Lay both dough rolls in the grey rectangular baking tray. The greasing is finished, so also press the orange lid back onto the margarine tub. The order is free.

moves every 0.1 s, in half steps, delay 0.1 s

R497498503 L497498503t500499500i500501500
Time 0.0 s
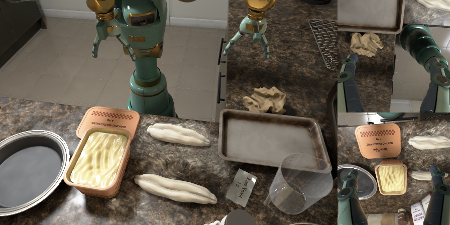C548 R464587374500600500599500483083t500451596i500549597e407553401 L544589377500600500401500517083t500550596i500451597e575565429

R480498511 L488508490498514499500t500496501i500506502
R454498522 L472522469497536497500t500491503i500514504e487474471
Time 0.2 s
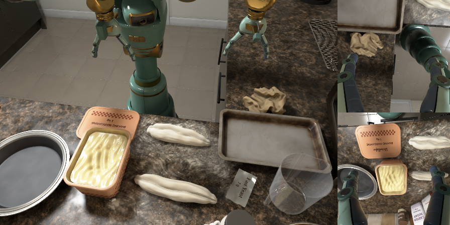C548 R462587375500600500599500483083t500451596i500549597e406553401 L543590376500600500402500521083t500548597i500452597e575564428

R438500528 L459530455495550496500t500498501i500503501e480476455
R433500530 L454532451495556496500t500495501i500508501
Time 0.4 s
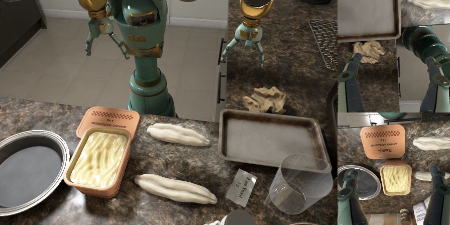C548 R456587377500600500599500483083t500450596i500549597e399554404 L539594371501600498408502539073t500543598i500459599e573561423

R452498523 L456534452496556499500t500502499i500496499
R480498513 L460534453496554499500t500497500i500504500
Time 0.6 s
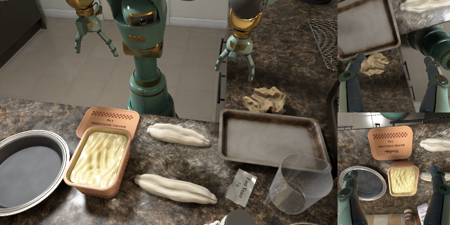C548 R450587380500600500599500483083t500450596i500549597e394554407 L534597365502600496419503558071t500543598i500460599e570559418

L460534453495554496500t500501498i500497497
L458532452495554496500t500499500i500500499
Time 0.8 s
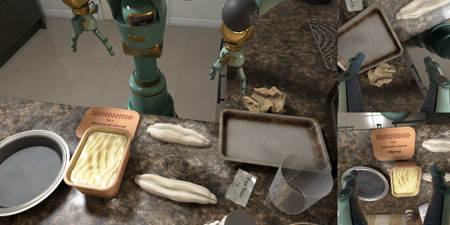C548 R450587380500600500599500483083t500450596i500549597e393554407 L530601359502600494433505574071t500542598i500461599e567557413

L457532454494554498500t500493500i500508500
L457532454494554498500t500498500i500501500
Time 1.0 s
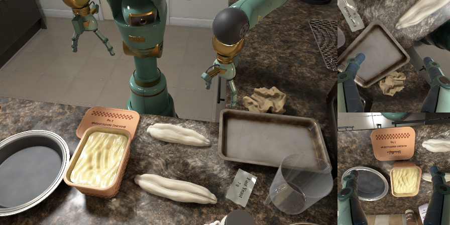C548 R450587380500600500599500483083t500450596i500549597e393554407 L525605354501600492449507586070t500541598i500460598e563556408

L458532452495554496500t500494500i500508501
L458532452495554496500t500501499i500499499
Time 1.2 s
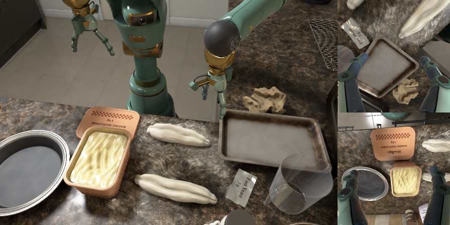C548 R449587380500600500599500483083t500450596i500549597e393554407 L520609348501600491468509594064t500539598i500463598e558557402

L458532452494554498500t500495500i500507500e451508453
L458534452496554499500t500501499i500498499e447510453
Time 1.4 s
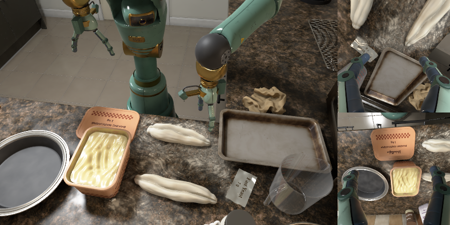C548 R450587380500600500599500483083t500450596i500549597e393554407 L516613342499599489488511599061t500538597i500465598e553558397

L458534452495554496500t500494500i500507500
L458536452495554496500t500499499i500501499
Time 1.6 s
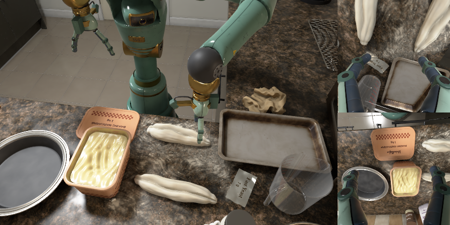C548 R449587380500600500599500483083t500450596i500549597e393554407 L511617337498599488509513599059t500536597i500466598e548559393

L456542452496540499500t500493500i500509499
L454546449498518499500t500503499i500495499
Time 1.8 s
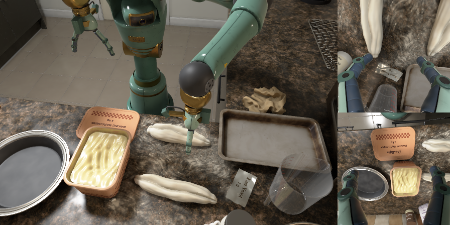C548 R449587380500600500599500483083t500450596i500549597e393554407 L506622331496599487525514596052t500533597i500470597e541563388

L455550447
L455554447
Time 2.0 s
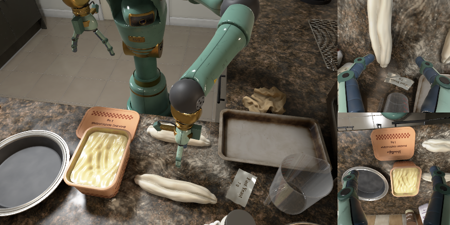C548 R449587380500600500599500483083t500450596i500549597e393554407 L501628325496599487527514595056t500535596i500467597e532568384

L465540463t500502500
L485516487
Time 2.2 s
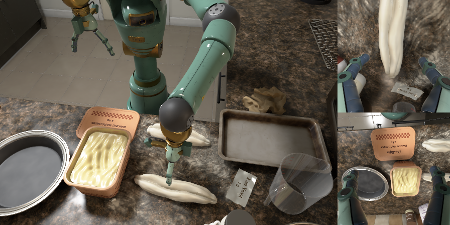C548 R449587380500600500599500483083t500450596i500549597e393554407 L497633320496599487527514595061t500537596i500465597e524573382

hold
hold
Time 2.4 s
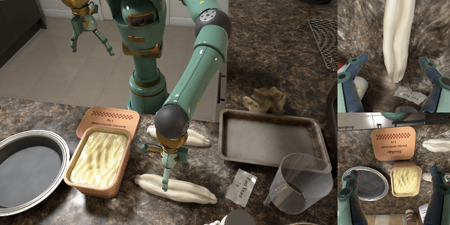C548 R449587380500600500599500483083t500450596i500549597e393554407 L497633319496599487527514595062t500537596i500464597e523574382

hold
hold
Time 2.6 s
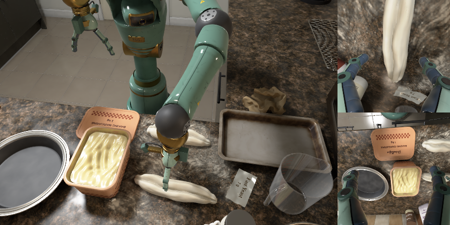C548 R449587380500600500599500483083t500450596i500549597e393554407 L497633319496599487527514595062t500537596i500464597e523574382

hold
R499498504 L500496506
L500496508
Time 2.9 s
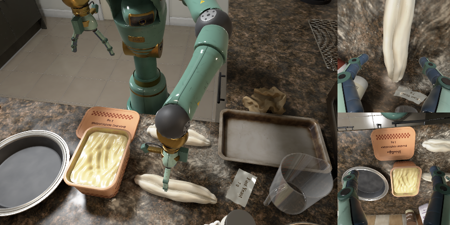C548 R449587380500600500599500483083t500450596i500549597e393554407 L497633319496599487527514595062t500537596i500464597e523574382

R499498504
hold
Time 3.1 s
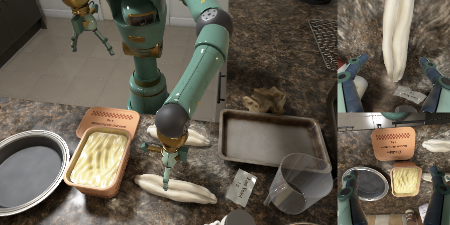C548 R449587380500600500599500483083t500450596i500549597e393554407 L497633320496599487527514595062t500537596i500464597e524573382

hold
L499530502
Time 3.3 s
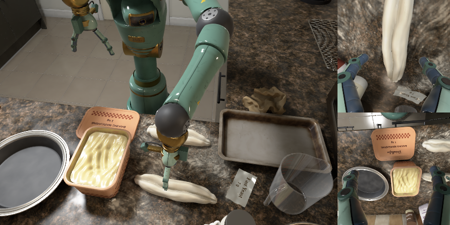C548 R449587380500600500599500483083t500450596i500549597e393554407 L497633320496599487527514595062t500537596i500464597e524573382

L498560499
L498562499
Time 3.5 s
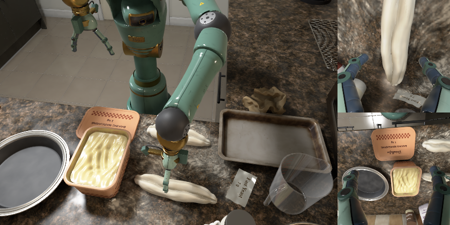C548 R449587380500600500599500483083t500450596i500549597e393554407 L497640319496599487527514595062t500537596i500464597e521578382

L500550500
L499538502
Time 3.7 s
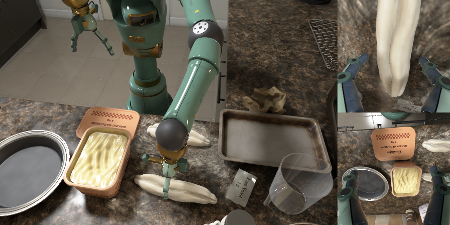C548 R449587380500600500599500483083t500450596i500549597e393554407 L497646319496599487527514595062t500537596i500464597e517583382

L498526506
L500512506
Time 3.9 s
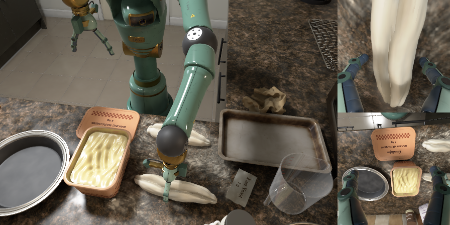C548 R449587380500600500599500483083t500450596i500549597e393554407 L496649318496599487527514595062t500537596i500464597e515585382

hold
hold
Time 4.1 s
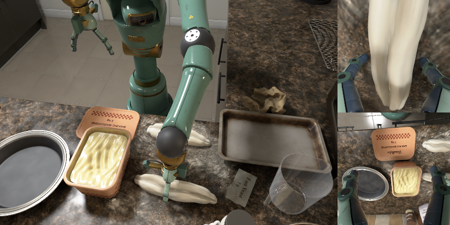C548 R449587381500600500599500483083t500450596i500549597e393554407 L496649319496599487527514595061t500537596i500464597e514586382

hold
L500498506t500486500i500511500
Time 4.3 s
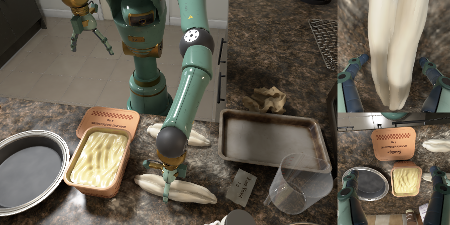C548 R449587380500600500599500483083t500450596i500549597e393554407 L496649318496599487527513595062t500537596i500464597e514586382

L500494506
Li500511500
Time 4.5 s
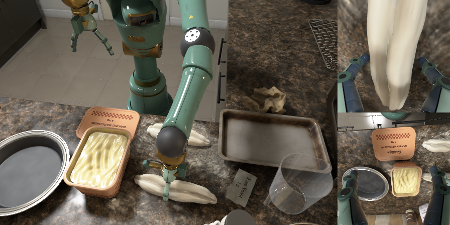C548 R449587380500600500599500483083t500450596i500549597e393554407 L496649319496599487527513595046t500528597i500471597e515585382

L501496504i500512500
Li500512500
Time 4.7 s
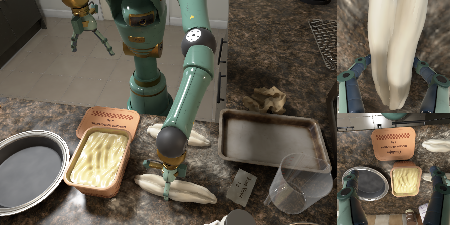C548 R449587380500600500599500483083t500450596i500549597e393554407 L496649318496599487527514595041t500525596i500474597e515585382

L500498506t500497500i500512500
L500500506t500490500i500506499
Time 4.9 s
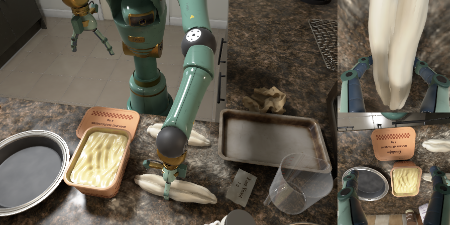C548 R449587380500600500599500483083t500450596i500549597e393554407 L496649318496599487527514595037t500525596i500478598e515585382

Li500507499
Lt500498499i500506498
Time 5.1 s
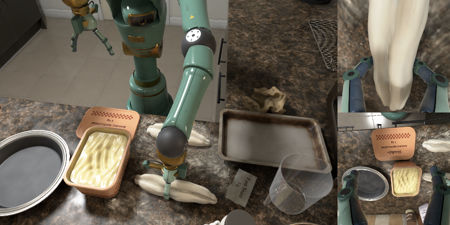C548 R449587380500600500599500483083t500450596i500549597e393554407 L496649319496599487527514595033t500522597i500478598e515585382

L501500504t500494498i500515496
Lt500490496i500521493
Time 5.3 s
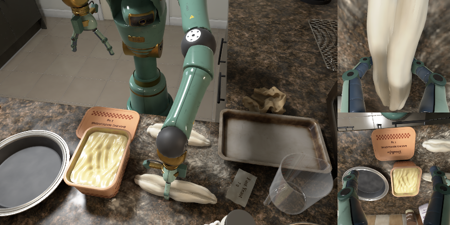C548 R449587380500600500599500483083t500450596i500549597e393554407 L496649318496599487527514595032t500523596i500479597e515586382

Lt500487497i500521493
hold
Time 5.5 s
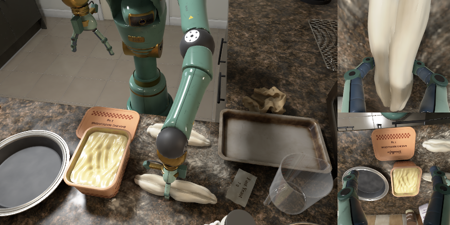C548 R449587380500600500599500483083t500450596i500549597e393554407 L496649318496599487527514595023t500519595i500485596e514586382

Li500516494
Lt500490497i500516494
hold
